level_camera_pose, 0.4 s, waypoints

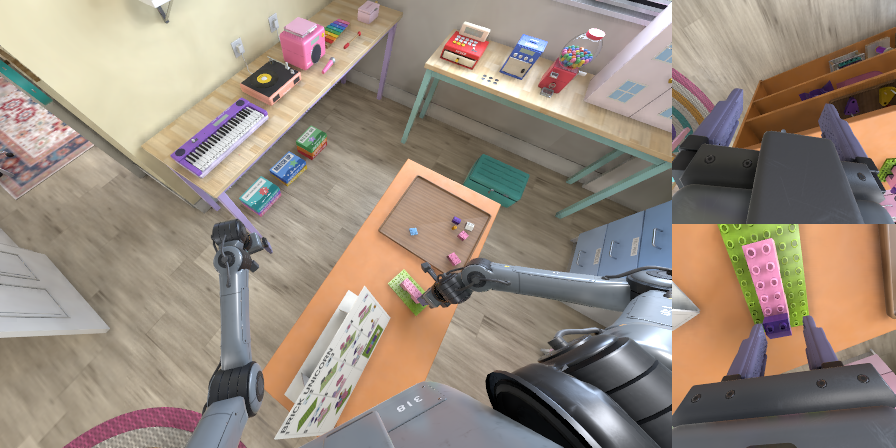R 333 859 89, 0 100 0, 79 0 61, 44. L -286 771 220, 0 100 0, 92 0 39, 94. Base. Camera 1731, 0 92 40, 100 0 0
R583715272500600500579500561044 L429693305500600500592500539094 B500500500

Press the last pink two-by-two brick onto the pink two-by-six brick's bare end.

R601715292500600500597500523044
